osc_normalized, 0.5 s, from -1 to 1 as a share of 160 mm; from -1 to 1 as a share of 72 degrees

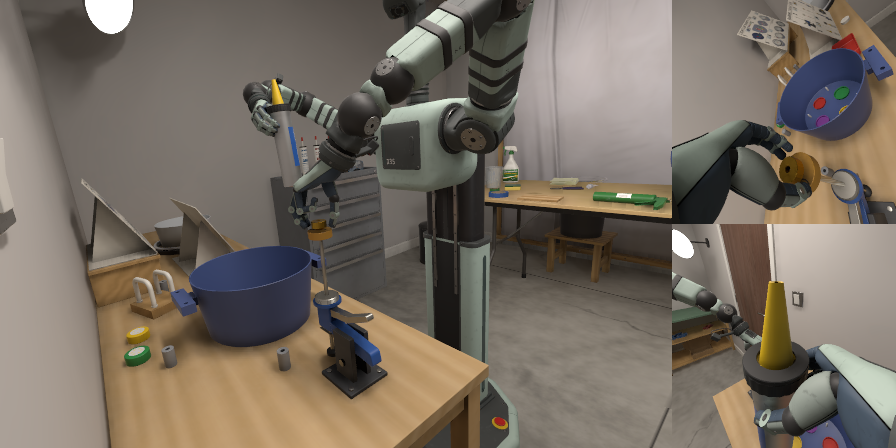R 401 -150 483, -39 66 -64, 87 50 -1, 46, tips 12 9 104, 17 67 105, 3 68 105, -11 65 102. L 502 152 291, 0 0 -100, -59 81 0, 40, tips 12 -13 104, 20 -65 106, 5 -65 105, -8 -34 55. Base. Camera 808 672 433, -54 -81 -24, -82 57 -10

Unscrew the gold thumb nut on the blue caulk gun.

[0.002, 0.000, -0.001, 0.000, 0.000, 0.000, 0.22, 0.000, 0.000, 0.000, 0.000, 0.000, 0.000, 0.000, 0.000, 0.000, 0.000, 0.000, 0.000, 0.002, 0.002, 0.004, -0.004, -0.005, -0.806, 0.01, 0.000, 0.000, 0.000, 0.000, 0.000, 0.000, 0.000, 0.000, 0.000, 0.000, 0.000, 0.000, 0.000, 0.000, 0.000]
